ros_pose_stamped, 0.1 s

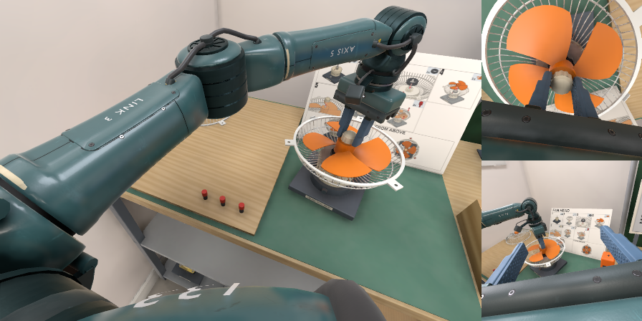R 336 -330 1255, 86 50 -7, 50 -86 8, 110. L 562 -40 1031, 0 0 -100, 57 82 0, 31. Base. Head 23 45. Camera 104 32 1342, 66 28 -70, 39 -92 0
right_pose: {position: {x: 0.3360, y: -0.3300, z: 1.2550}, orientation: {x: -0.698, y: -0.218, z: -0.665, w: 0.150}}
right_gripper: {position: 0.1100}
left_pose: {position: {x: 0.5623, y: -0.0402, z: 1.0307}, orientation: {x: -0.298, y: -0.955, z: 0.001, w: 0.000}}
left_gripper: {position: 0.0307}
base: {forward: 0.0000, left: 0.0000, turn_left: 0.000}
head: {pan: 0.399, tilt: 0.778}

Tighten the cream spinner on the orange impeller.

right_pose: {position: {x: 0.3360, y: -0.3299, z: 1.2551}, orientation: {x: -0.698, y: -0.218, z: -0.665, w: 0.150}}
left_pose: {position: {x: 0.5623, y: -0.0401, z: 1.0302}, orientation: {x: -0.298, y: -0.955, z: 0.004, w: 0.001}}
left_gripper: {position: 0.0000}
base: {forward: 0.0000, left: 0.0001, turn_left: 0.000}
head: {pan: 0.398, tilt: 0.778}
